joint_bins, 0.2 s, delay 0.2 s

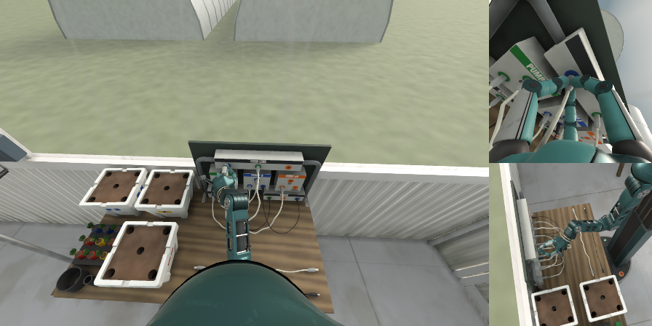R joints 2 4 114 32 -66 44, 604 22 1104, 96 -14 -23, -1 -87 48, 7, tips 0 -12 151, 8 4 150, -13 7 151. Torso joints 801. Base. Camera 99 -7 1695, 67 -7 -74, -10 -100 0

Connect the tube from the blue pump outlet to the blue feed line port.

127 123 137 126 126 131 84 128 128 128 128 128 130 128 128 128 128 128 128 128
